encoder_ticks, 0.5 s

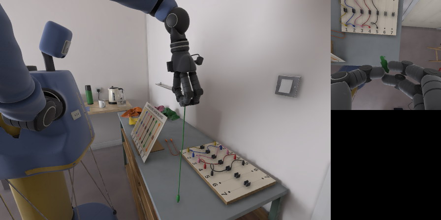R joints 160 43 -141 112 -76 37 -141, 662 -373 422, 13 -3 -99, 24 -97 6, 0, tips 0 -14 159, 15 12 160, -15 2 159. Torso joints 562. Base. Camera 519 -889 566, 13 95 -29, 99 -14 -1
3872,2533,446,3319,1187,2471,443,0,0,-14,159,15,12,160,-15,2,159,562,0,0,2048

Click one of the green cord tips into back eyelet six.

3872,2533,447,3319,1186,2471,443,0,0,-13,158,15,9,159,-15,3,159,562,0,0,2048
